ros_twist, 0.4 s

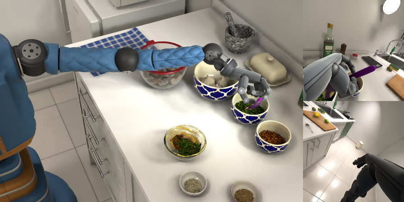R 432 16 268, 0 0 -100, 100 0 0, 96, tips 17 -13 122, 29 106 124, 6 107 125, -18 107 121. L 556 857 163, 79 -16 -59, -25 -97 -7, 3, tips 17 -32 108, 25 -57 109, 6 -45 64, -14 -43 56. Camera 1191 163 1003, -65 32 -69, 44 90 0

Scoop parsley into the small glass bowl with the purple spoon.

right_twist: {linear: {x: 0.000, y: 0.000, z: 0.000}, angular: {x: 0.00, y: 0.00, z: 0.00}}
right_gripper: {position: 0.096}
right_thumb: {thumb_x: 0.000, thumb_y: 0.000, thumb_z: 0.000}
right_index: {index_x: 0.000, index_y: 0.000, index_z: 0.000}
right_middle: {middle_x: 0.000, middle_y: 0.000, middle_z: 0.000}
right_ring: {ring_x: 0.000, ring_y: 0.000, ring_z: 0.000}
left_twist: {linear: {x: -0.013, y: 0.008, z: -0.082}, angular: {x: 0.02, y: -0.15, z: -0.05}}
left_gripper: {position: 0.000}
left_thumb: {thumb_x: 0.000, thumb_y: 0.000, thumb_z: 0.000}
left_index: {index_x: 0.000, index_y: 0.000, index_z: 0.000}
left_middle: {middle_x: 0.000, middle_y: 0.000, middle_z: 0.000}
left_ring: {ring_x: 0.000, ring_y: 0.000, ring_z: 0.000}
